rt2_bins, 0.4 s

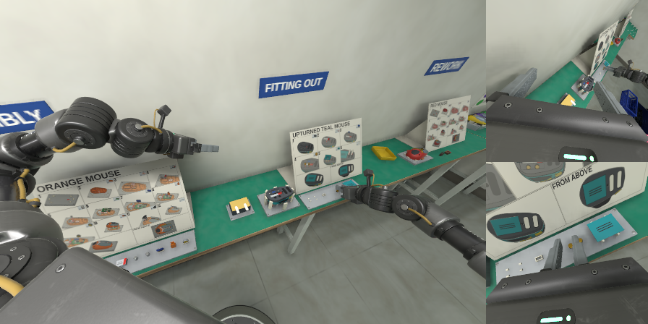R 744 -233 50, 70 34 -63, 44 -90 0, 20. L 503 310 321, 77 -37 -52, -30 -93 21, 110. Base. Camera 129 29 642, 70 26 -66, 35 -94 0

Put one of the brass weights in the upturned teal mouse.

0 129 126 128 127 130 124 209 128 128 128 128 128 128 0 128 128 128
